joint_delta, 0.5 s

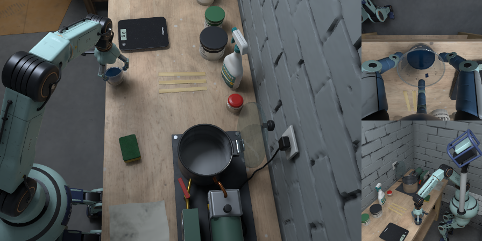R joints -64 34 86 -10 56 9, 238 504 72, 0 1 -100, 50 87 1, 82, tips 0 -51 147, 42 24 146, -42 24 146. Torso joints 252. Camera 446 -225 1166, 4 40 -91, 100 -7 2

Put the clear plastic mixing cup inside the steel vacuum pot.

R500459472507567487484t500510499i486493498m514493498
